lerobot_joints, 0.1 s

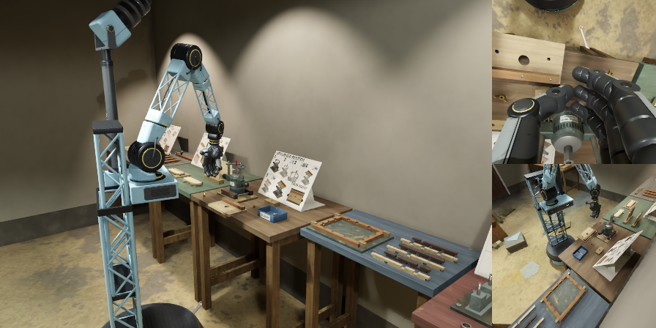R joints -14 24 22 127 -7 30 -70, 473 300 1029, -4 9 -100, -34 94 10, 0, tips 0 -11 175, 30 6 178, 0 9 178, -30 5 178. Torso joints 591. Base. Camera -141 -1633 1564, 38 89 -23, 92 -39 -1
{"j1.pos": -13.7, "j2.pos": 23.7, "j3.pos": 22.3, "j4.pos": 126.6, "j5.pos": -6.6, "j6.pos": 30.2, "j7.pos": -70.0, "grip.pos": 0, "thumb_x.pos": 0.0, "thumb_y.pos": -11.3, "thumb_z.pos": 175.2, "index_x.pos": 30.3, "index_y.pos": 5.9, "index_z.pos": 177.6, "middle_x.pos": 0.0, "middle_y.pos": 8.9, "middle_z.pos": 178.4, "ring_x.pos": -30.3, "ring_y.pos": 5.2, "ring_z.pos": 177.6, "t1.pos": 590.5, "forward.pos": 0.0, "left.pos": 0.0, "turn_left.pos": 0.0}

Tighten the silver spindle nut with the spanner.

{"j1.pos": -13.7, "j2.pos": 23.8, "j3.pos": 22.3, "j4.pos": 126.6, "j5.pos": -6.6, "j6.pos": 30.3, "j7.pos": -70.1, "grip.pos": 0, "thumb_x.pos": 0.0, "thumb_y.pos": -9.8, "thumb_z.pos": 174.5, "index_x.pos": 30.3, "index_y.pos": 6.0, "index_z.pos": 177.2, "middle_x.pos": 0.0, "middle_y.pos": 6.1, "middle_z.pos": 177.1, "ring_x.pos": -30.3, "ring_y.pos": 5.3, "ring_z.pos": 177.3, "t1.pos": 590.5, "forward.pos": -7.7, "left.pos": 0.0, "turn_left.pos": 0.0}
